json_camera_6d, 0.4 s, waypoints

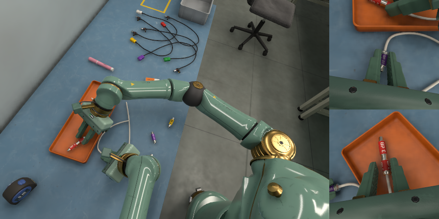R -285 99 685, -57 76 32, -73 -65 22, 22. L -198 160 673, -70 -1 72, 52 -70 49, 12. Camera 706, 16 -49 -86
{"right": {"position": [-0.285, 0.099, 0.685], "rotation": [-0.375, 0.109, -0.920, -0.731, -0.645, 0.222], "gripper": 0.022}, "left": {"position": [-0.198, 0.160, 0.673], "rotation": [-0.495, -0.715, -0.493, 0.518, -0.699, 0.493], "gripper": 0.012}}

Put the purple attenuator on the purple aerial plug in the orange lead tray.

{"right": {"position": [-0.237, 0.065, 0.642], "rotation": [-0.287, 0.186, -0.940, -0.825, -0.547, 0.144], "gripper": 0.022}, "left": {"position": [-0.188, 0.152, 0.656], "rotation": [-0.494, -0.715, -0.494, 0.519, -0.699, 0.493], "gripper": 0.000}}
